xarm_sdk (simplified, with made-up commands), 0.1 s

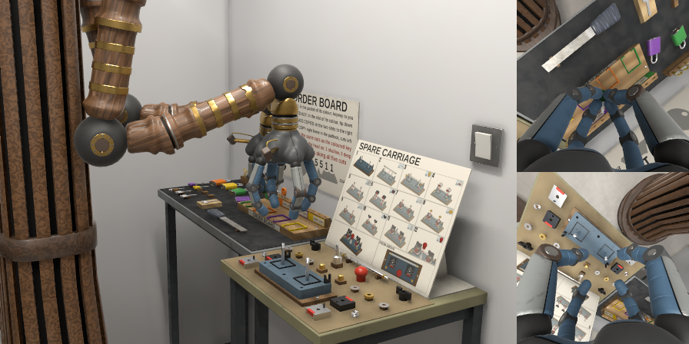R 374 -304 184, 0 0 -100, 10 100 0, 78, tips 0 -49 179, 49 0 179, 0 48 179, -48 0 179. L 555 111 118, 10 31 -95, -19 94 28, 10, tips 0 15 177, 16 1 179, 1 -15 178, -16 1 178. Base. Camera -354 -1538 598, 46 86 -23, 88 -47 0
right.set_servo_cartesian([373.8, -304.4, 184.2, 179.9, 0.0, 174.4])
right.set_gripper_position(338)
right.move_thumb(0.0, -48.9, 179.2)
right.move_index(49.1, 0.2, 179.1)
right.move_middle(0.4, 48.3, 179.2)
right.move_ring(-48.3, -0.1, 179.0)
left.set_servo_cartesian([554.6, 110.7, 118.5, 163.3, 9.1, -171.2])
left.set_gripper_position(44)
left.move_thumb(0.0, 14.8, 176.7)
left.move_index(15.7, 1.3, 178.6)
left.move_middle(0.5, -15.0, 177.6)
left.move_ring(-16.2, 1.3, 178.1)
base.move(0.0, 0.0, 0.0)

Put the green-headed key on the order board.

right.set_servo_cartesian([373.7, -304.4, 184.0, 180.0, 0.0, 174.4])
right.set_gripper_position(341)
right.move_thumb(0.0, -48.8, 179.1)
right.move_index(49.0, 0.2, 179.2)
right.move_middle(0.4, 48.6, 179.3)
right.move_ring(-48.3, 0.0, 179.2)
left.set_servo_cartesian([560.4, 120.7, 118.6, 156.8, 10.8, -178.8])
left.set_gripper_position(0)
left.move_thumb(0.0, 6.4, 171.6)
left.move_index(-3.8, 0.1, 167.0)
left.move_middle(0.2, 1.9, 167.1)
left.move_ring(2.1, 0.0, 167.1)
base.move(0.0, -0.1, 0.0)
